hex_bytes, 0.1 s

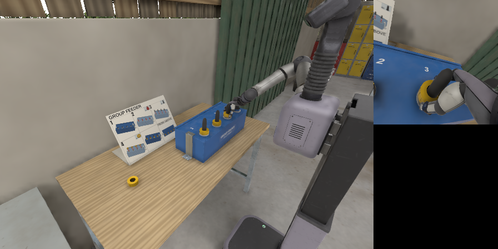R 267 538 1063, -36 92 -12, -28 2 96, 45, tips 14 8 105, 21 65 105, 6 66 106, -8 35 48. Base. Camera 713, 0 50 86, 100 0 0

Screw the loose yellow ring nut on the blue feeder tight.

7FC7FA7FF7177FCA5F9FA800800800800800800800800800800800800800800800
